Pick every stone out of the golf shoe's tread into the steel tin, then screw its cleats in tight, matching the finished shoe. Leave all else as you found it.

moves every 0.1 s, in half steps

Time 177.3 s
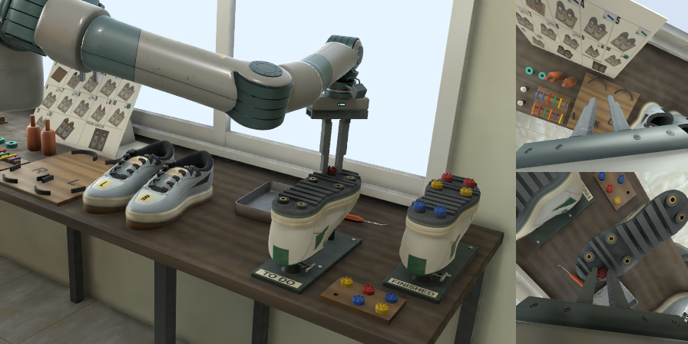C519 R547611580500600500401500490023e502552509 L380592703500600500600500496028e301531734

R498498500500630500500
R498498500500630500500
R500498500500630498500
R500498500500630498500e501506506
R500498500498630500500
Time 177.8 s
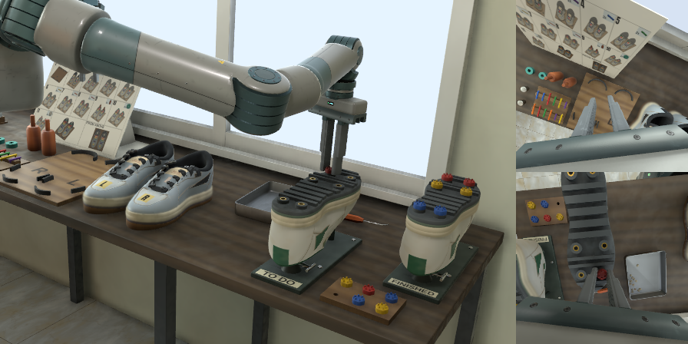C519 R547611581499600500440499580023e502555509 L380592703500600499600500496028e301531734

R500498500498630500500
R500498500498630500500
R500498500499630498500
R500498498499628498500
R500498498498630500500
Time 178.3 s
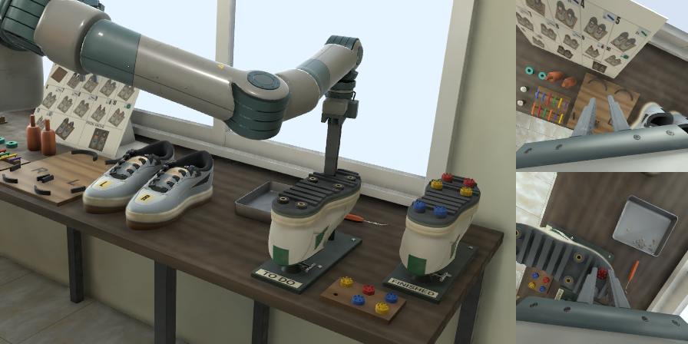C519 R547611581500600500536500593023e501557510 L380592703500600500600500496028e301531734

R500498498500626500500
R496498499500468500500
hold
hold
hold
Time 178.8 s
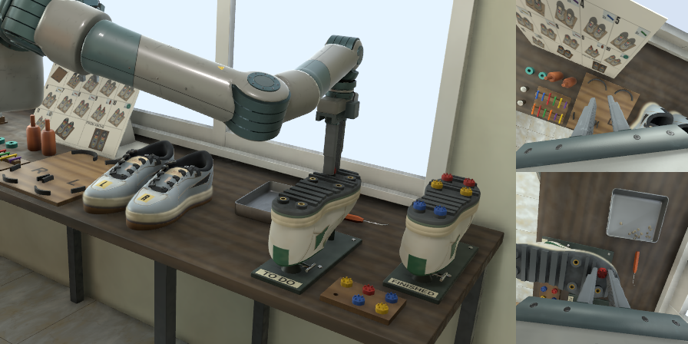C519 R547611580500600500545500589023e501557510 L380592703500600500600500496028e301531734

hold
R494500501500528500500
R493500502502558500500
R493500502502578500500
R493500502502582500500
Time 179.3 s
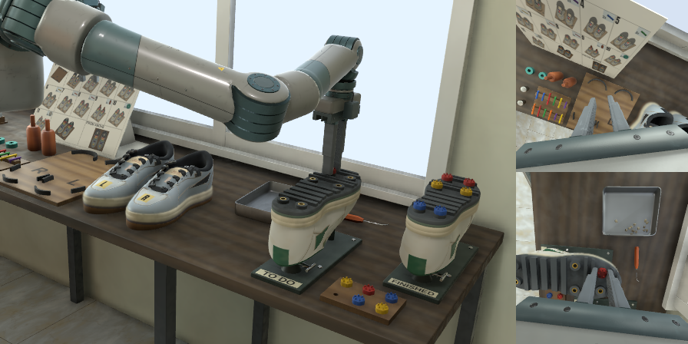C519 R547611580500600500565500576023e501558511 L380592703500600500600500496028e301531734

R493498502502584500500
R493498502502580500500
R496498501500556502500
hold
R497500497500510500500
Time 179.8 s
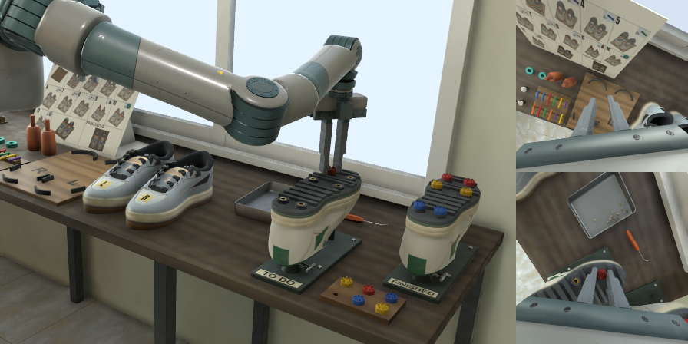C519 R547611581500600500593500537023e501560511 L380592703500600499600500496028e301531734

hold
hold
R498498500500500500500
hold
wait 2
R499498498500500500510
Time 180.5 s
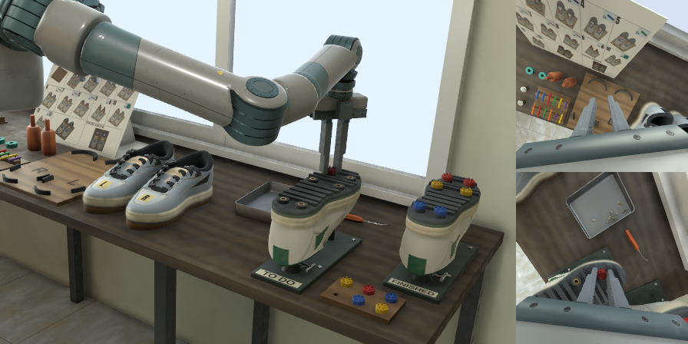C519 R547611581500600500593500536023e501560511 L380592703500600500600500496028e301531734

R499498498500500500508
hold
R496488499500502500500
R497476497500500500500e504486501
R501462478500486500500e506462483
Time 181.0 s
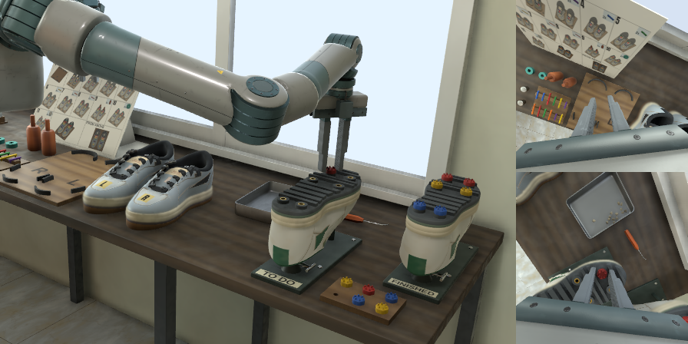C519 R547609581500600500594500535031e501559511 L380592703500600499600500496028e301531734

R508454450500468500500
R515462419500446500500
R521478396500428500500
R526494383500416500500
R527500379500412500500
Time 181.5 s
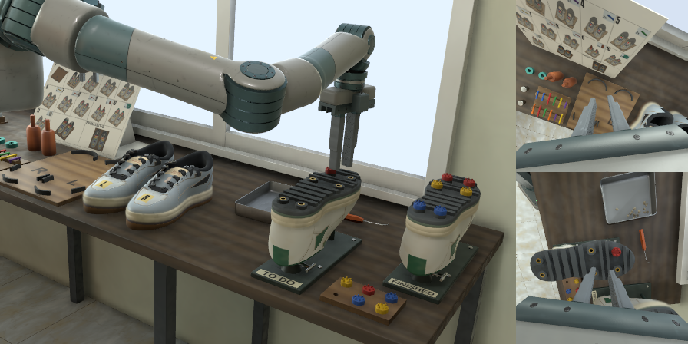C519 R551603563500600500570500571031e499550498 L380592703500600499600500496028e301531734

R527506379500408500500
R525512379500404500500
R524522382500400500500
R523532388500398500500
R520548398500394498500
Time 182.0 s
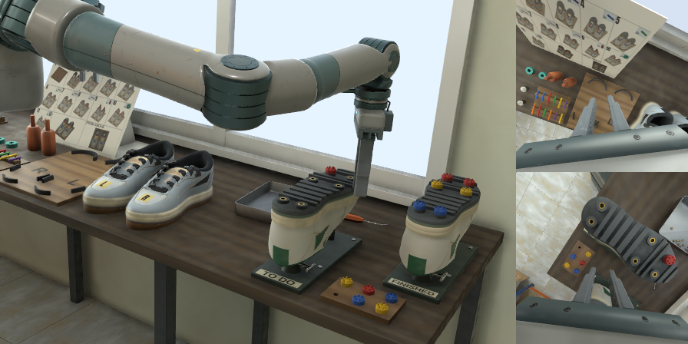C519 R557607536499600500502500600031e492546482 L380592703500600499600500496028e301531734

R519564406500390498500
R515580419500390498500
R514594435500390500500
R509602453500400500500
R505602470500410498500
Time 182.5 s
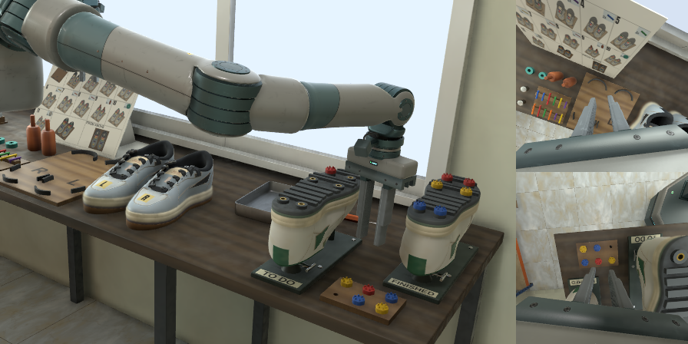C519 R561626519499600500426499567031e488548477 L380592703500600500600500496028e301531734

R500584484500432498500
R498560493500454498500
R498532500500476498500
R498512500
hold
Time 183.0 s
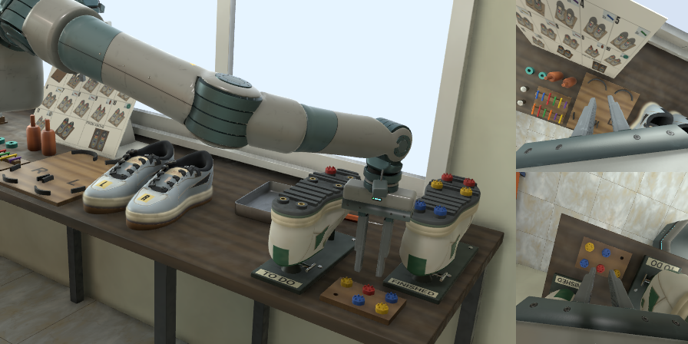C519 R561639517499600500408499538031e488552478 L380592703500600500600500496028e301531734

hold
hold
R500506502498500500500
R501518502
R503538503
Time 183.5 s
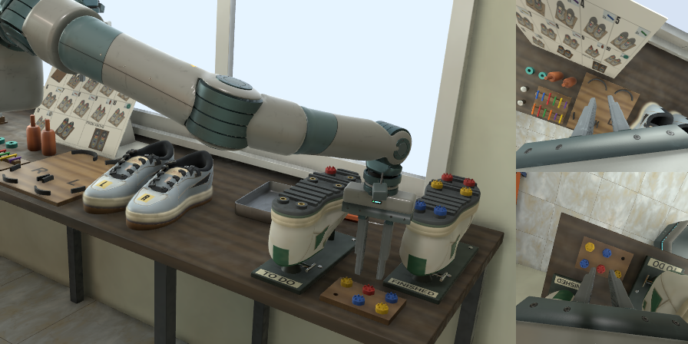C519 R562642517500600500408500538031e488553479 L380592703500600500600500496028e301531734

R503550503
R502548500
R500534500
R498516500
hold
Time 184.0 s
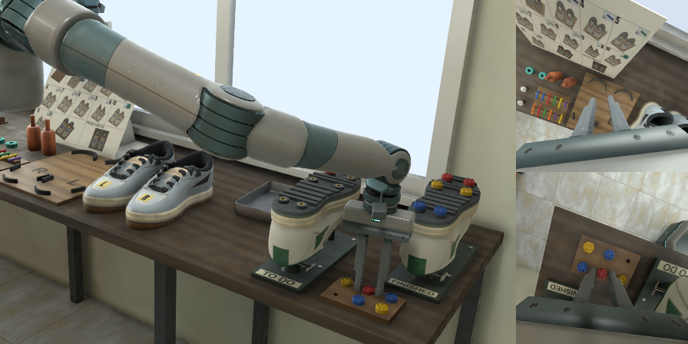C519 R563650517500600500407500538031e489558482 L380592703500600500600500496028e301531734

R498498500
hold
hold
R498498500500500498469
hold
hold
